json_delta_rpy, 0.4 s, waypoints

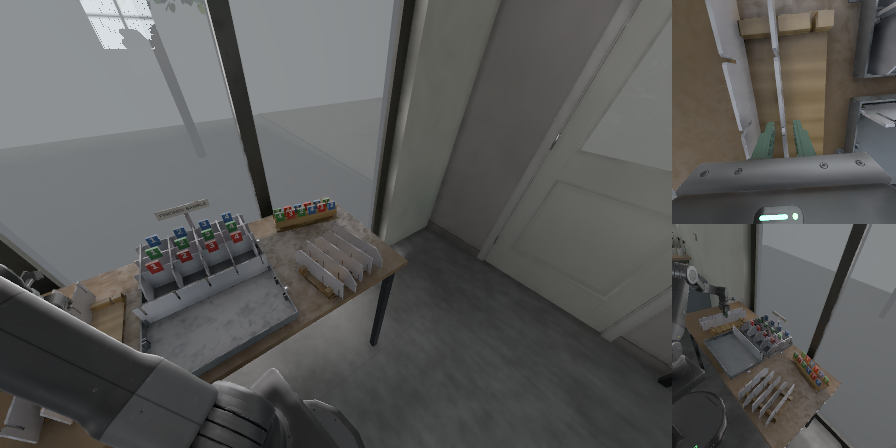R 627 201 98, 0 0 -100, -25 -97 0, 25. Base. Head -49 38. Camera -111 -63 702, 52 -59 -62, -75 -66 0

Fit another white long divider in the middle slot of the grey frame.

{"arm": {"position": {"x": -0.1, "y": -0.6, "z": -21.8}, "rotation": {"roll": 0.2, "pitch": -0.1, "yaw": 0.0}}, "base": {"forward": 0.0, "left": 0.1, "turn_left": 0.0}}
